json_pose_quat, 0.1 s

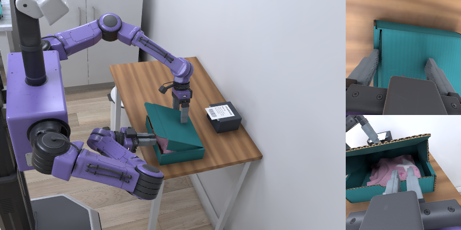R 443 -50 89, 99 0 -16, 0 -100 0, 16. L 599 69 88, 0 -31 -95, 1 -95 31, 90. Base. Camera 94 -995 1151, 30 68 -67, 95 -29 13
{"right": {"position": [0.443, -0.050, 0.089], "rotation": [0.000, -0.763, 0.001, -0.646], "gripper": 0.016}, "left": {"position": [0.599, 0.069, 0.088], "rotation": [0.155, 0.988, 0.004, 0.000], "gripper": 0.090}, "base": [0.000, 0.000, 0.000]}

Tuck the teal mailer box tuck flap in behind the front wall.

{"right": {"position": [0.429, -0.012, 0.092], "rotation": [-0.004, -0.786, -0.002, -0.619]}, "left": {"position": [0.599, 0.069, 0.084]}}
